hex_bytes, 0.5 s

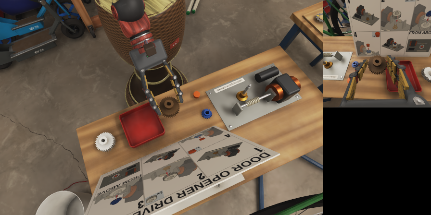R -16 518 235, 33 66 -67, -90 0 -44, 64. Camera 643, -6 92 39, 100 7 0

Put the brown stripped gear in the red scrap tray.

635C778A365C80196C962
